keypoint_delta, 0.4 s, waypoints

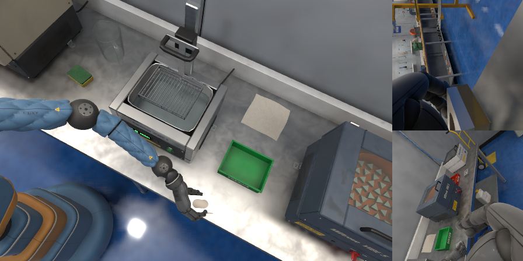R -339 419 -296, 24 21 95, 89 35 -30, 96, tips 17 -13 122, 29 106 124, 6 107 125, -18 107 121. L 92 946 93, 80 60 -4, 4 0 100, 55, tips 17 -12 124, 27 -83 125, 6 -83 125, -15 -76 121. Camera 969, 8 92 38, 100 -8 0

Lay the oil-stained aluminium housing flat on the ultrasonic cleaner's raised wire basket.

R500492500500501501500501501 L499492500500500485502501517t504459489i498525496m500514497r500500500
